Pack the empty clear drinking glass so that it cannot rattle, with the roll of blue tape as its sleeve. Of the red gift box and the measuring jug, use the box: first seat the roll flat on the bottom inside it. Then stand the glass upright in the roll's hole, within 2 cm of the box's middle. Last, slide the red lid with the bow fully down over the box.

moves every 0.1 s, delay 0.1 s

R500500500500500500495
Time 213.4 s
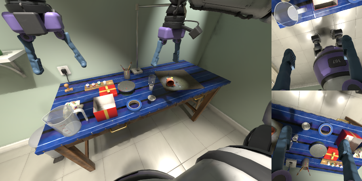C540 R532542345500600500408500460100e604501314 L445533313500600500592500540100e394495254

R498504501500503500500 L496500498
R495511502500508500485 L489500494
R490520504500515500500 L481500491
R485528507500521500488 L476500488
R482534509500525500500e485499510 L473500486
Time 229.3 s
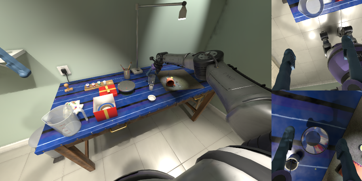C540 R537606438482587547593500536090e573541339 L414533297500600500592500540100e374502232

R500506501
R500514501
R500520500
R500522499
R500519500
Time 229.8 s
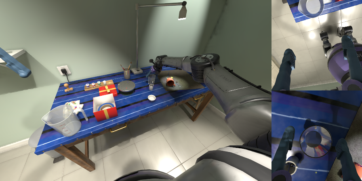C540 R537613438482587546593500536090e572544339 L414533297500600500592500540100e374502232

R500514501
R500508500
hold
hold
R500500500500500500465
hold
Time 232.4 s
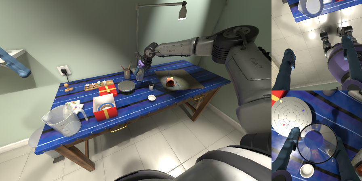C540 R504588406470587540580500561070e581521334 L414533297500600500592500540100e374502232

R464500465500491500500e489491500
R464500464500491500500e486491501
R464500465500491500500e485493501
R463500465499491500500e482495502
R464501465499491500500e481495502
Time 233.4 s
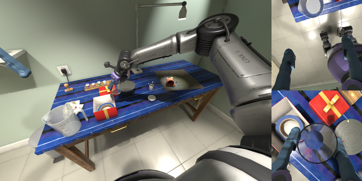C540 R463589366458586527554500584070e562514335 L414533297500600500592500540100e374502232

R466500467500491500500
R470500470500492500500
R479504479500495500500
R488507489500497501500
R495505496
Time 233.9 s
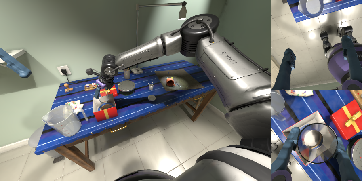C540 R448590351455587521542499591070e549515334 L414533297500600500592500540100e374502232

hold
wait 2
R500499500
R500503500e498498499
R500511500
R500520500
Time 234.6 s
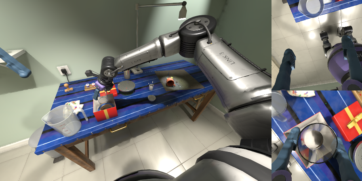C540 R447592350454586521541500591070e547515334 L414533297500600500592500540100e374502232

R501529500
R500534499
R500535499
R500530500
R501523500e493511501
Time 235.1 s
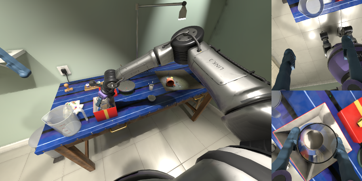C540 R447606350454586521541500591070e544523336 L414533297500600500592500540100e374502232

R501517500e494507500
R500513499
R500510500500500500512
R500504500
hold
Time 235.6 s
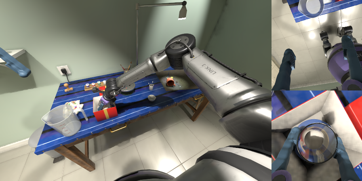C540 R447617350454586521541500591070e541528336 L414533297500600500592500540100e374502232

hold
hold
hold
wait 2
R500491500
R500480500
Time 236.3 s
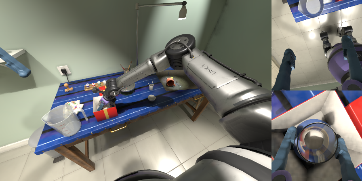C540 R447617350454586521541500591082e541528336 L414533297500600500592500540100e374502232

R500467502500501500500
R499460506500503500494
R497466517501508501500e502482496
R495478530501514503489e495489496
R493489536502517504500
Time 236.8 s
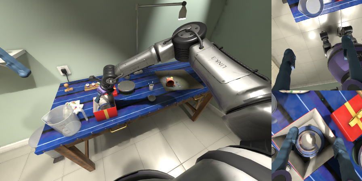C540 R446600356455585526550500587072e544520335 L414533297500600500592500540100e374502232

R494498536503517503495
R495501536503517503500
R495501536503518503494
R494500537504518503500
R494501537504517503495
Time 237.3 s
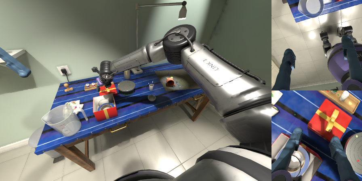C540 R443598374461582542573500568060e537521334 L414533297500600500592500540100e374502232

R494505538504517503500
R494510538505517502497
R494520535504514502500
R495529529503510502500e476539493
R498529519502506500500e482535493
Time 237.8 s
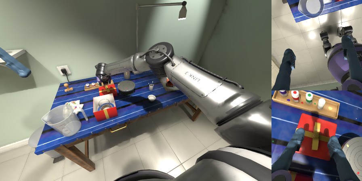C540 R440603394473577558591500542052e523533331 L414533297500600500592500540100e374502232

R499521510
R499511504
R499503501501500501500
hold
hold
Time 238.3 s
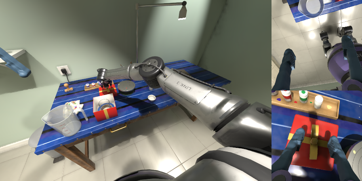C540 R439612400475575561593500537052e518544328 L414533297500600500592500540100e374502232

R500509500
R500517500
R500520499
R500517500
R499510500
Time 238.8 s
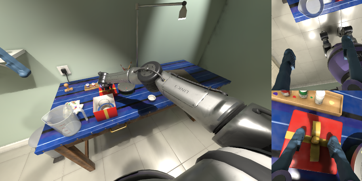C540 R439619400475576561593500537052e516548327 L414533297500600500592500540100e374502232

hold
R500500500
R500500500500500500460
R500500500500500500460
R500500500500500500460
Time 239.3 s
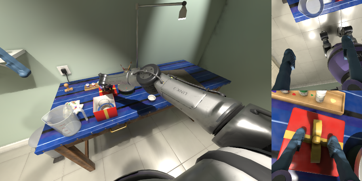C540 R439621400475575561593500537044e516551327 L414533297500600500592500540100e374502232

R501500500500500500467
hold
hold
hold
hold
R499490500
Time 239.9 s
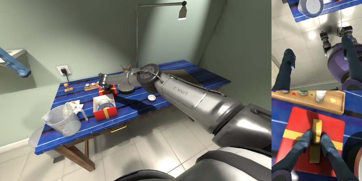C540 R439621400475575561593500537016e516550327 L414533297500600500592500540100e374502232

R499479500
R500466500
R501456499
R502451496
R502452490500500499500
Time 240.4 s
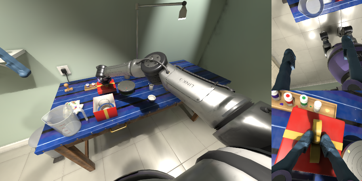C540 R439604400475575561593500537016e519540329 L414533297500600500592500540100e374502232

R503463475499500498500
R506478460499501498500
R508490452499501498500e513467498
R509498449498501497500
R509501448498501497500
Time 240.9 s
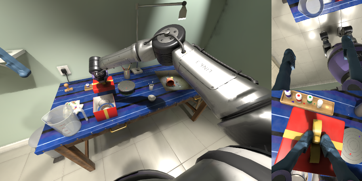C540 R442589381478576561593498537016e527521330 L414533297500600500592500540100e374502232

R509502449498501497500
R508502450498501497500
R507503454498501497500
R505506467e495491494
R503508481e496497497
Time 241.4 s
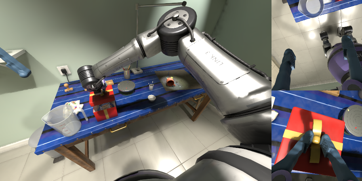C540 R446590356482579559593495536016e529512328 L414533297500600500592500540100e374502232

R501506492499500499500e497501499
R500503498
hold
hold
R500504499500499500500
R500508499501498500500
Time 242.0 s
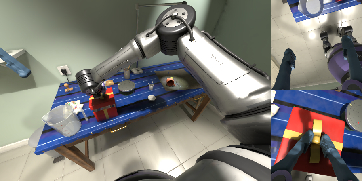C540 R447592351483579559593494535016e527511327 L414533297500600500592500540100e374502232

R500509499
R501508499
R502505499
R503503499
R503504499501500502500
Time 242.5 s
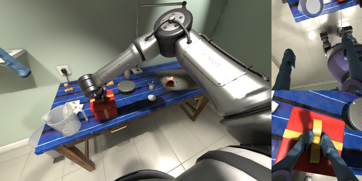C540 R448596350482579559593494537016e527513327 L414533297500600500592500540100e374502232

R502505499501500504500
R502506499502500504500
R501506500502500504500
R500509500501500503500
R500511500501500502500
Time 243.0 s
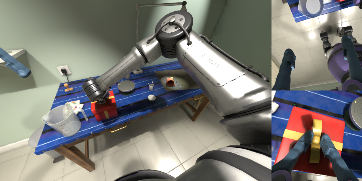C540 R449599350477576561593498537016e528514328 L414533297500600500592500540100e374502232

R500511500
R500509500
R500505500
hold
hold
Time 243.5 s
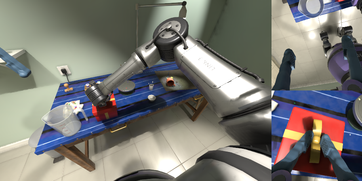C540 R449603350476575562593500537016e527517329 L414533297500600500592500540100e374502232

R500503500500501500526
hold
hold
hold
hold
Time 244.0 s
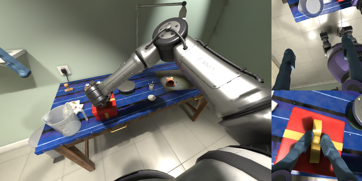C540 R449603350476575562593499537016e527517329 L414533297500600500592500540100e374502232

hold
hold
hold
R500497500
R500491500e502491498
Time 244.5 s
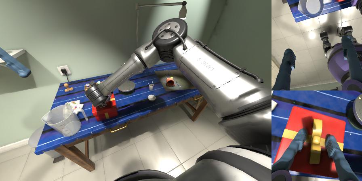C540 R449604350476575562593499536042e527518329 L414533297500600500592500540100e374502232

R500482500e505486497
R502470498e509480496
R505461496500500500511e515474495
R513460490
R520463483499500500521
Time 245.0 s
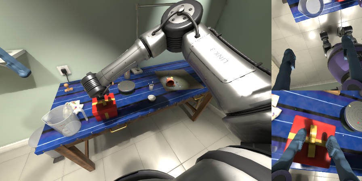C540 R451589349476575562593500537051e531509327 L414533297500600500592500540100e374502232

R525470479
R527478478500500500505
R521486482e516484494
R514492488
R507497494
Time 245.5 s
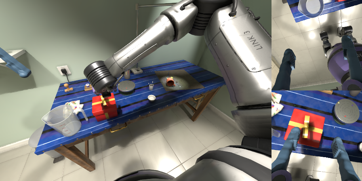C540 R463576338475575562593500537070e544497325 L414533297500600500592500540100e374502232

hold
hold
hold
R500500500
hold
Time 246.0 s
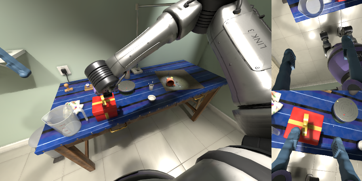C540 R464575337476575562593500537070e545496324 L414533297500600500592500540100e374502232

hold
hold
hold
hold
hold
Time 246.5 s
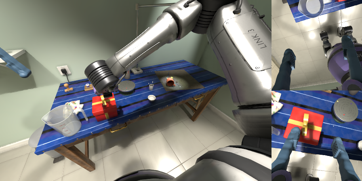C540 R464575337476575562593500537070e545496324 L414533297500600500592500540100e374502232

done
